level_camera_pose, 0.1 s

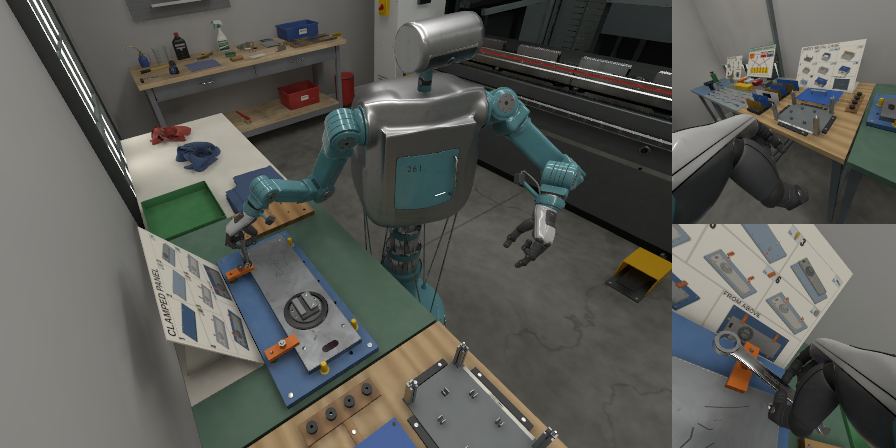R -353 758 795, -2 100 0, -97 -2 -23, 5, tips 17 32 106, 18 59 109, 7 45 63. L 416 656 617, -50 87 0, -1 -1 100, 37, tips 15 -11 124, 15 -82 126, 6 -44 74. Base. Camera 828, -4 65 76, 100 7 0
R412689449498600500403498477005t500500500i500500500m500500500 L604664404450587500499499600037t500500500i500500500m500500500 B500500500

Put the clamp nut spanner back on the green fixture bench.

R407690462496600501401496515000t500504495i501494497 Li501501500
